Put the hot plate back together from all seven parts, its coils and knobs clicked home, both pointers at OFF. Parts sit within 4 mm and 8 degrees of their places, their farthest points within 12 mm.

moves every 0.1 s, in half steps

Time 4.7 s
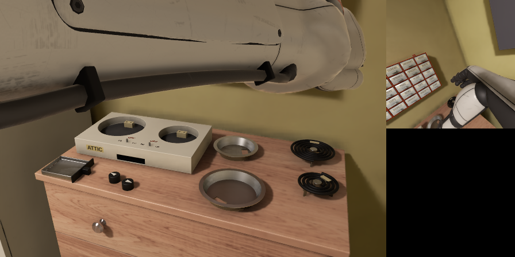C525 R538533388482549585594483530136t521485675i530648677m506649678r482650673l460647646e456503241

R501500498
hold
Ri501500500m501500500r500485502l500497502
Ri503500500m502500500r501441491l502469509
Ri503500500m503500500r502417458l509424494
Rr503431425l510415454
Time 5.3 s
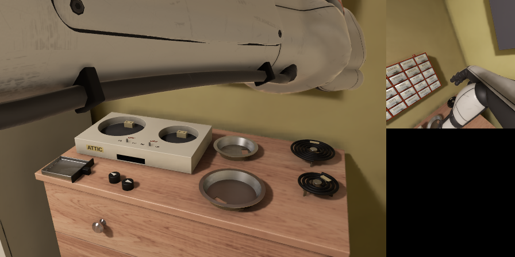C525 R538533388482549585594483530136t521485675i533648677m508649678r484572645l466586649e456503241

Rr502470436l506447436
Rl501486452
Rr501500492l500500482
Rr501500497l501500495
Rl501500497 B501504500
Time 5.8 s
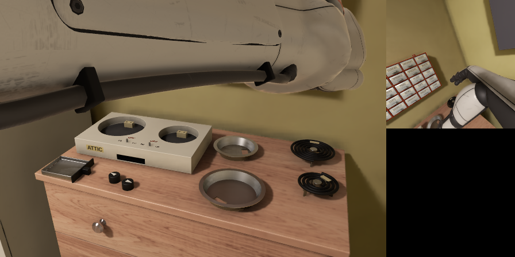C525 R538533388482549585594483530136t521484675i533648677m509649678r486557595l470553589e456503241

B503513500
Rl501501498 B505525500
Ri501500500 B507538500
Rl500501499 B510549500
Rl500501499 B511555500
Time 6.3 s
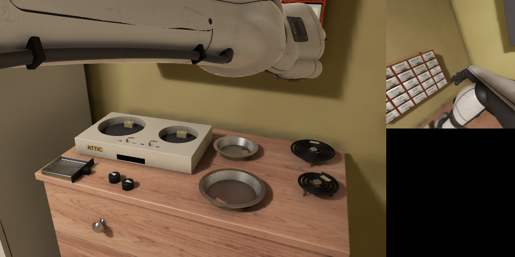C525 R527533403481549585594483530136t521484675i534648677m509649678r486557594l470555586e446503253

Rl500501499 B512561500
R499500502 B513562500
B513561500
B512558500
B510551500
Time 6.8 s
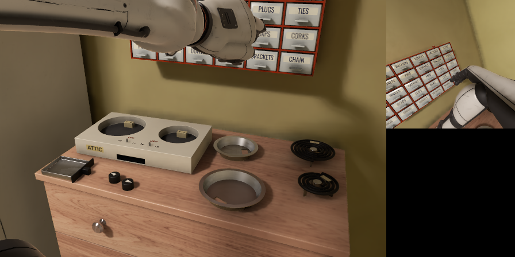C525 R507533431482549585594483530136t521484675i534648677m509649678r486557594l470555585e427503280

B508541500
B506531500
B504519500
hold
hold
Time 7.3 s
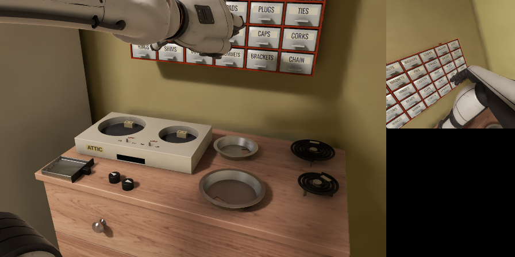C525 R501533440482550585594483530136t521484675i534648677m509649678r486557594l470555585e418503292

hold
hold
hold
hold
hold
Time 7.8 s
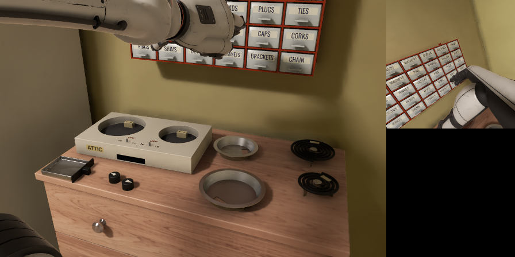C525 R501533440482549585594483530136t521484675i534648677m509649678r486557594l470555585e418503292

R508506496494502500500t500504501i500493501m500496500
R518518491487502503500t500509501i500488501m500491500
R529534488479504506500t500511501i500486500m500488500
R537550487472506508500t500513500i500489500m500488500
R544558485469506508500t500512500i500488500m500488500
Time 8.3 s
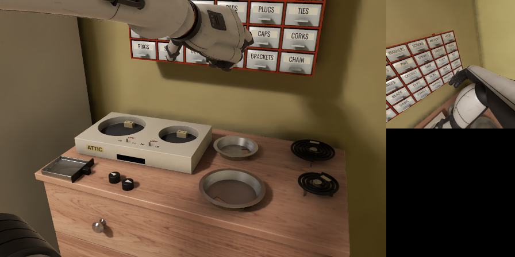C525 R506541437482560578595491529116t522497677i534632678m509636678r486557594l470555585e420501296

R547564482467506509500t500512500i500487500m500488500
R545566483468508507500t500513500i500488500m500488500
R545568483467508509500t500512500i500488500m500488500
R545570483468508510500t500511500i500488500m500488500
R547570485467508511500t500510500i500488500m500488500
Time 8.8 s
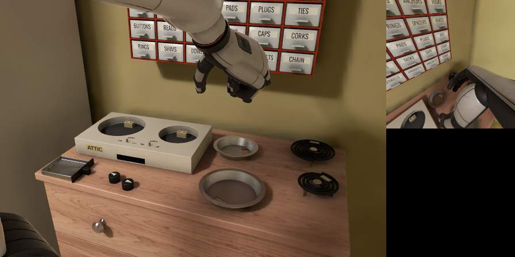C525 R518560432479579558597509523077t522516677i534612678m509617678r486557594l470555585e428496308

R547572485467506511500t500510500i500488500m500488500
R547570485468506513500t500510500i500488500m500488500
R545572483468508513500t500509500i500488500m500488500
R545572483468508513500t500510500i500488500m500488500
R545572483470506514500t500510500i500494500m500488500
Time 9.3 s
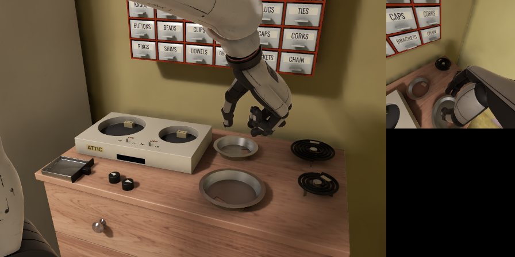C525 R531583425470590532595529510038t522533677i534591678m509595678r486557594l470555585e444494324

R545576483470506514500t500510500i500495500m500495500
R547578485470508514500t500511500m500495500
R546576486472508515500t500502499i499496499m500497499r500500499l500500499
R543574484474506515500t501510497i499493498m500492498r500501496l500500497
R540570484477504515500t500503500i500499500m500498500r499500500l501500500
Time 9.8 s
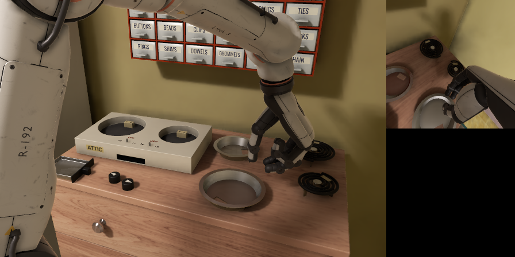C525 R543604420457590511590544495017t522546675i533583677m509585677r486557592l470556583e464499342

R529554488483504511500t500505500i500499500m500499500r499500500l501500500
R516540493488502505500t499496502i500504501m500502501r500500502l500500501
R507518495494502500500t499499501
hold
hold
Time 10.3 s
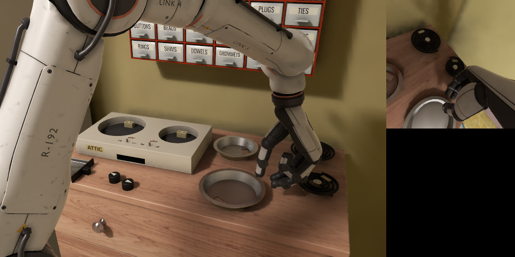C525 R546611418453588505587547490020t521546677i533587678m509587678r486557593l469555584e472503349

hold
hold
hold
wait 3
R495510493
R494522492
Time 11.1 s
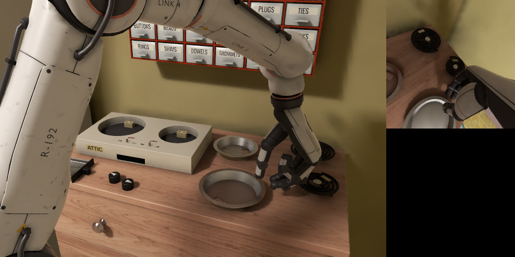C525 R545612418453588505588547490020t521546677i533587678m509587678r486557593l469555584e472503349

R492530494500500503500
R494528495
R494522498
R494514498
R494506498
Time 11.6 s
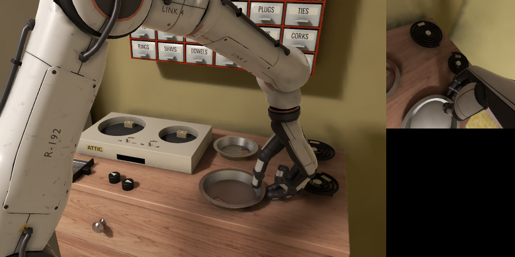C525 R544619417452588505587548490020t521546677i533587678m509587678r486557593l469555584e473504350

hold
hold
hold
R497500500t500504500i500498500m500498500
R496504499t500506500i500495500m500495500
R493504499t500506500
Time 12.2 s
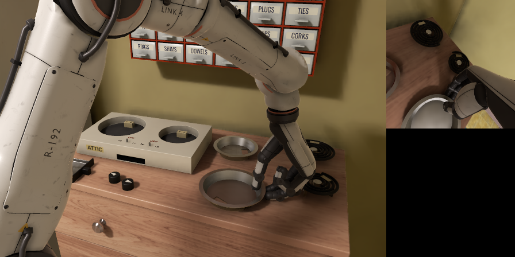C525 R543620418452588505587548490012t521550677i533584678m509583678r486557593l469555584e473504350

R493504499t500505500i500495500m500495500
R494502500t500505500i500495500m500495500
R496502499t500505500i500495500m500495500
Rt500506500i500495500m500495500
R497500497t500500499m500495500
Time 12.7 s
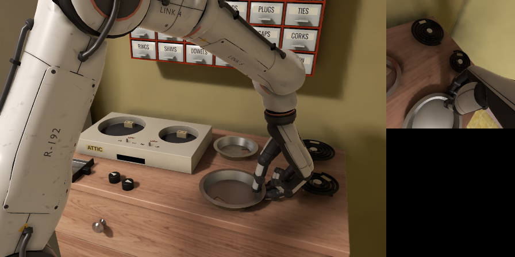C525 R543620418452588505587548490000t521556678i534578679m509576678r486557593l469555584e473504350

Rt501511496i499495498m500497498r500500499l501500499
Rt502522491i498491495m500493495r500500496l501501496
Rt503531487i497488494m499490493
Rt503528489r500500496l501501496
R500498497500500497500t503526489r500500496l501501497
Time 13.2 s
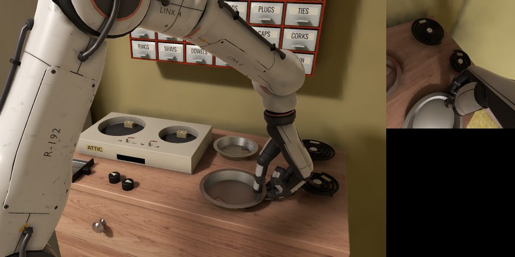C525 R542621418452588505587548490000t521559676i533577677m508576677r486557589l470557580e473504350

Rr500500496l501501497
R498498499r500501496l500501497
R498496499500498500500r499501496l500501497
R493482502500494500500
R488468505500490500500r499501496l500501497
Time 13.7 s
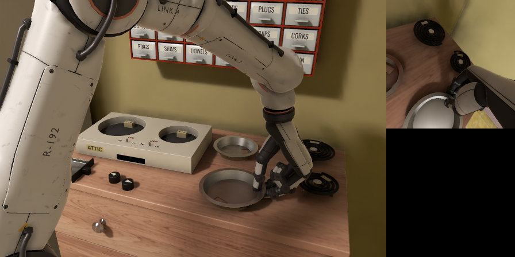C525 R542618418453588503588547492000t521559676i533577677m508576677r486558583l470558575e472503350

R477462512500480500500
R469464518500472500500
R461466525500466500500r500502498l500501499
R460470526500464500500
R457472526500462500500
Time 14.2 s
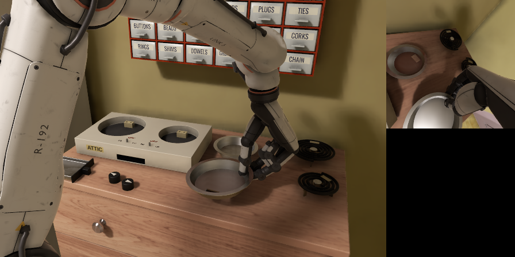C525 R533610424455589489587547518000t521559676i533577677m508576677r486560579l469560573e467501349

R455474525502462501500
R455478525502462501500
R455480525502462501500
R455480525502462501500
R457480524503464500500
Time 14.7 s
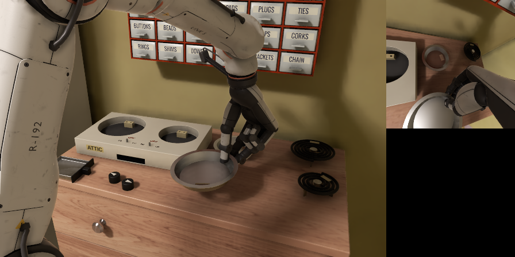C525 R522605430461589476576546545000t521559676i533577677m508576677r486560579l469560573e463500348

R455482525503464500500
R454484524502462501500
R455484525502462501500
R455484525502464501500
R455486522500464500500
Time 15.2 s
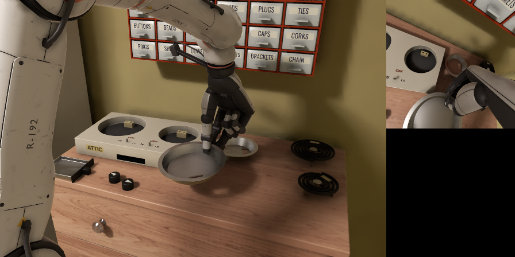C525 R510601437474589464553545572000t521559676i533577677m508576677r486560579l469560573e459499349

R455486522502462501500
R455486522502464501500
R455486522502464501500
R454488521500464503500
R455488522500462503500
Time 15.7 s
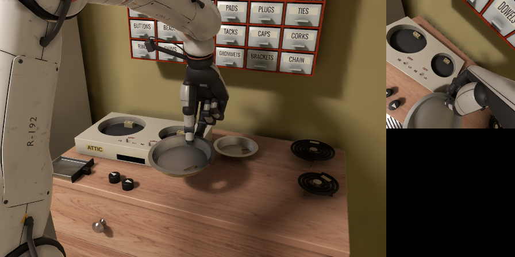C525 R498598444488590457525544586000t521559676i533577677m508576677r486560579l469560573e457500351

R455488522502462501500
R456488521502464501500
R460490516502468501500
R467492514502474501500
R475494511500480503500
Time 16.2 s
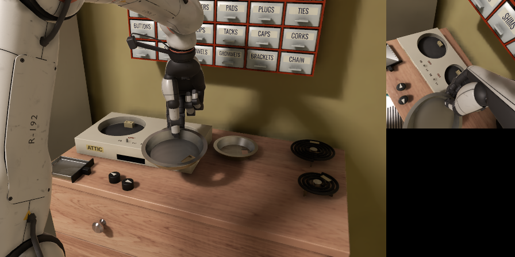C525 R488596450501590457497543590000t521559676i533577677m508576677r486560579l469560573e455500353

R482496506499486502500
R492496501
hold
hold
hold
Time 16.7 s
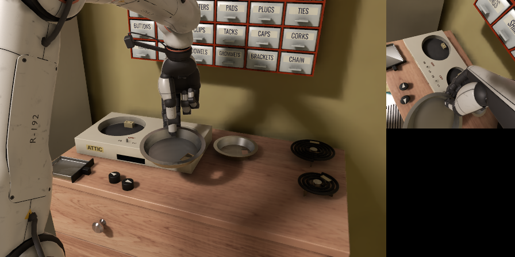C525 R487596450503590456493544590000t521559676i533577677m508576677r486560579l469560573e455500354

hold
hold
R501498496t502525490i498487495r500501500
hold
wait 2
R493496499500492500500
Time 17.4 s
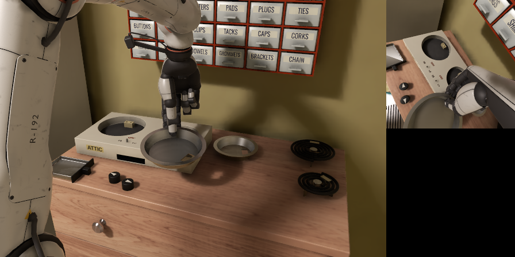C525 R487596450503590456493544590000t521558676i534576677m508576677r486561580l469560573e455500354

R483494504500486500500
R473492511500478500500
R466492516500472500500
R460492516500468500500
R457492516502464501500
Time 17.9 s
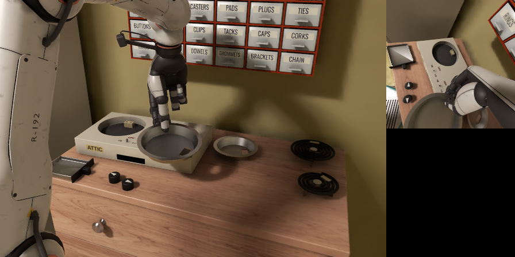C525 R480595454512590459474543586000t521558676i534576677m508576677r486561580l469560573e453501356

R456490518500462503500
R456492518500464503500
R458492519502464501500
R456492518500462500500
R456492518499464502500
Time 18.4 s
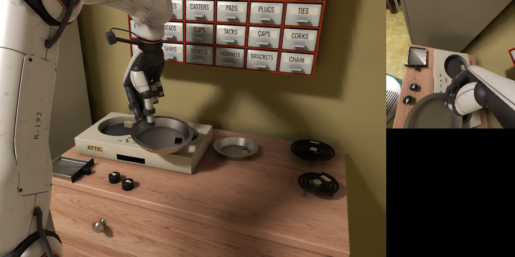C525 R469593461526591466445542572000t521558676i534576677m508576677r486561580l469560573e451503361

R456494518500464503500
R459494518500464503500
R459494518502462501500
R456496518502462501500
R457496516499464502500
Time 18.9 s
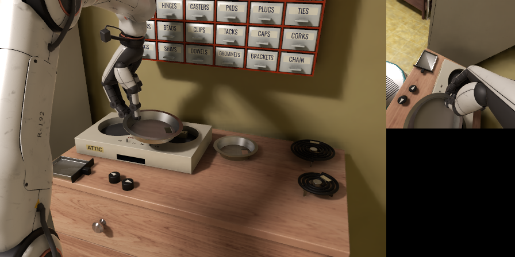C525 R457592467534591478422541548000t521558676i534576677m508576677r486561580l469560573e449506367

R457496516499464502500
R459498518499464502500
R459498518502464501500
R459498518502462501500
R457500516499462502500
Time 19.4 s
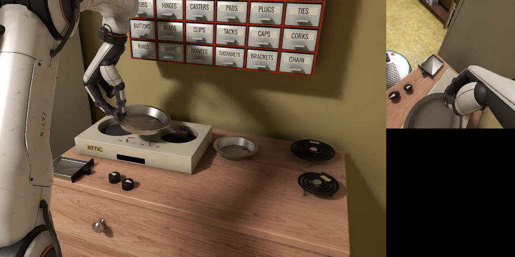C525 R447592473538592490411540522000t521558676i534576677m508576677r486561580l469560573e445510374

R459500518499464502500
R459504518500464500500
R460504516500462500500
R459506518499462502500
R462510518499464502500
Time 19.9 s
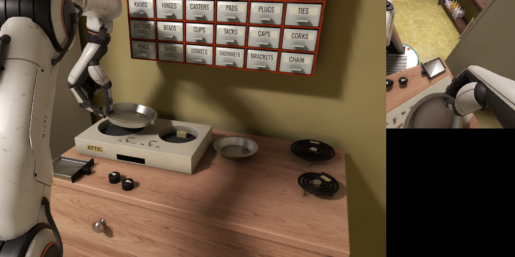C525 R435594480538592505409538485000t521558676i534576677m508576677r486561580l469560573e441517382

R464516514500468500500
R473518511500474500500
R481520507500482500500
R489522504500488500500
R493514499
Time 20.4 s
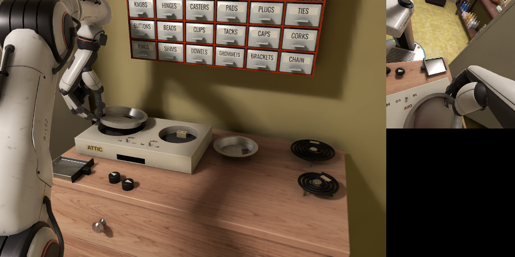C525 R428600484536593513414538465000t521558676i534576677m508576677r486561580l469560573e438523388

R497502497
hold
hold
R501500498504500498500
R501506498507500495500
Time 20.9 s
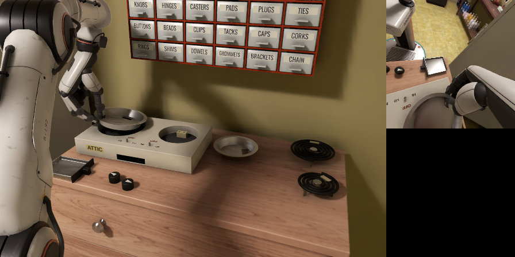C525 R428601484535593513414538465000t521558676i534576677m508576677r486561580l469560573e438522388

R501510498507500495500
R501514498505500497500
R501514498
R500514497501500498500
R500512497
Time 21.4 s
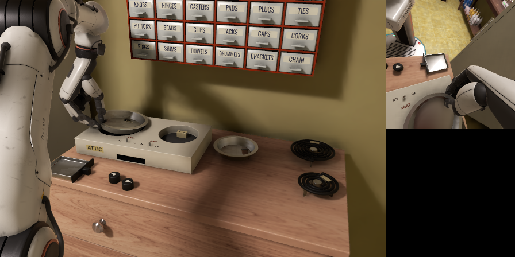C525 R428605484538591517415542467000t521558676i534576677m508576677r486561580l469560573e437521386

R500512497
R500508497
hold
hold
R498496496t502520493i498491497m500492497
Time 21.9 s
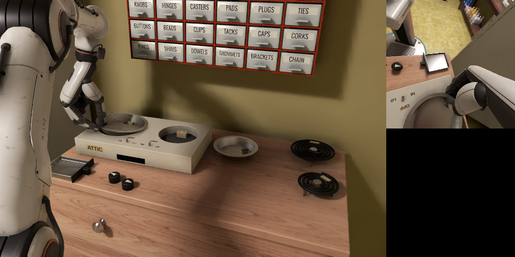C525 R428607485538591517415542467000t521558676i534576677m508576677r486561580l469560573e437521387

Rt501507498i499497499m500497499
R497494495t500499500i500501500m500501500
R494494495
R494494495t500499500i500502500m500502500
R494494495t500500499i500503500m500503500
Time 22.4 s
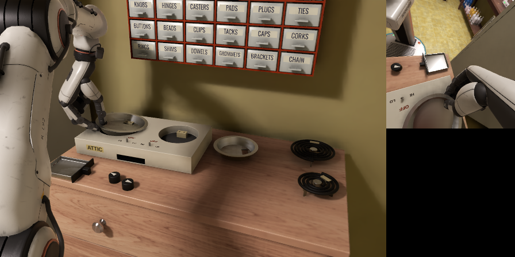C525 R427607484539591517416542467002t521554677i534577677m509577677r486561580l469560573e437521386

R495492493t500495499i500507500m500506500r500499502l500499502
R495488493t501489499i500513500m500511500r500496505l500500504
R498478496t501487500i500511501m500510501r500497509l500498505
R500472497t500493501i500506501m500507501r500499506l501497508
R500480497r500500503l502496505
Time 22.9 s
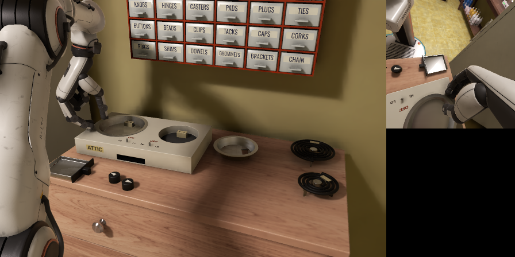C525 R426603484538591517416542467028t522541676i534591678m509590678r486557588l469557579e436520385

Ri500499500r500500503l501498504
Rt500501500l501500502
Rr500500503l500500503
R503498497500502500500t500504500i500497500m500497500r500500504
R512496495500508503500t500504499i500499500m500498500r500500503l500500501
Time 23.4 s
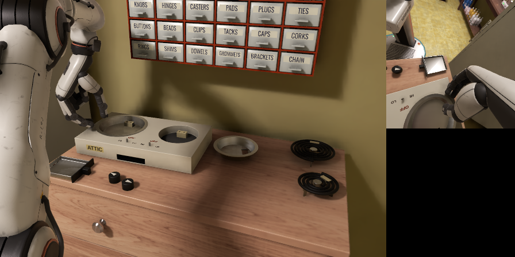C525 R426602484539591516415542467025t521543677i534589678m509590678r486557592l469555584e436520385

R526496491498514506500t501510498i499496499m500496499r500500499l501500498
R542494488497522510500t500502500i500499500m500499500r499500500l501500500
R551496486497528513500t500505499i500497499m500497499r500500498l501500499
R560494485497532516500t499496501i500500501m500500501r500500502l500500501
R561496483499534517500
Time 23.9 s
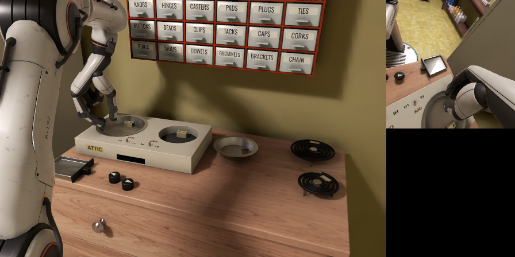C525 R437601481532595506407533485015t522550676i533586677m509586677r486557592l470556584e444518383

R561496483500534516500
R562496482500534516500
R559496482500534516500m500500499
R559498482501534514500
R562498482504534514500
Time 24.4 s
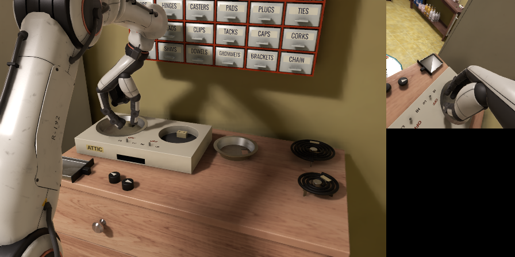C525 R453601476518598498403518517020t521546677i533587678m509587678r486557594l470556584e453513377

R564498480504532514500
R561498481506532515500
R561498481506534515500
R561498481507534514500
R561498481508534512500
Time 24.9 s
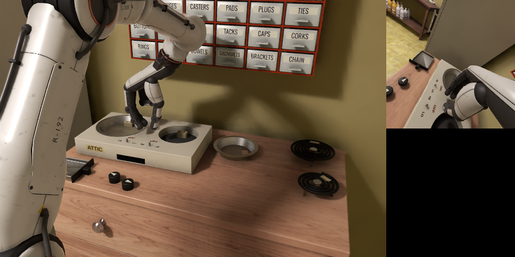C525 R469601472503600499412503547020t521546677i533587678m509587677r486557594l470556584e460509368

R561500478508534512500
R559500479508532512500
R559500479509532511500
R561498478512534510500
R561498478512534510500
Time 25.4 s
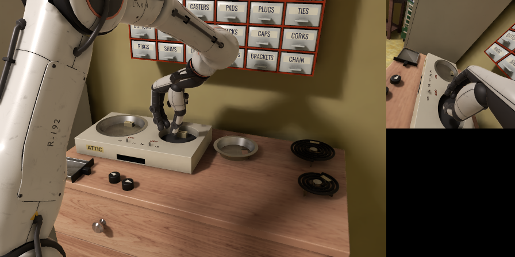C525 R483602468493600507429491570020t521546677i533587678m509587677r486557594l470556584e465505359

R561500478514532509500
R558502478512532507500
R556502477512534507500
R555504478513534506500
R555508478515534504500
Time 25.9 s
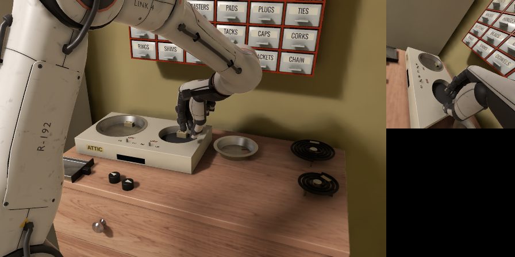C525 R501602463489597523459474588020t521546677i533587678m509587677r486557594l470556584e466502351

R552512478515534504500
R551514480516532503500
R551518480516532503500
R551520480517534501500
R548522480516534500500
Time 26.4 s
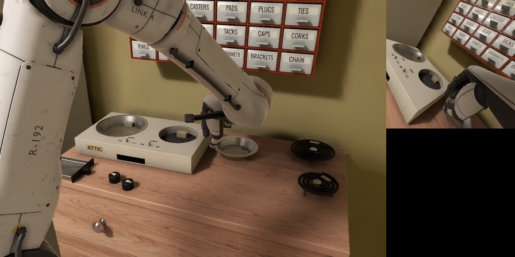C525 R516606459494592540490460591020t521546677i533587678m509587677r486557594l470556584e466500346

R547522482516532500500
R545522483517532499500
R543522484515530497500
R529516488511524496500
R519510493507516498500
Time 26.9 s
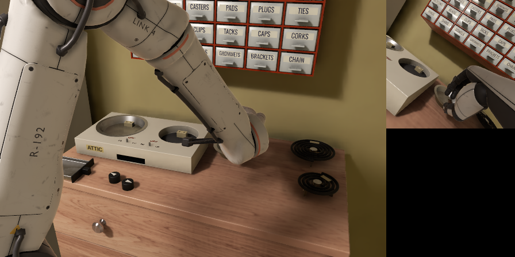C525 R528612456506586551513449585020t521546677i533587678m509587677r486557594l470556584e468501345

R508504496503508497500
hold
R498498499
hold
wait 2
R497496500
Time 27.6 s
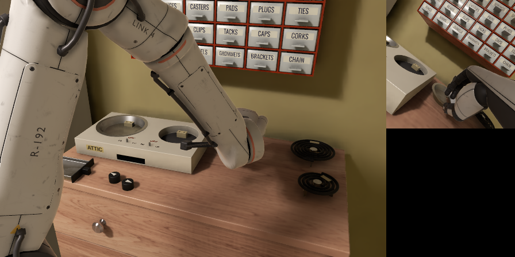C525 R530613455510585552517447583020t521546677i533587678m509587677r486557594l470556584e468501346

hold
hold
hold
R500514500
R503528500
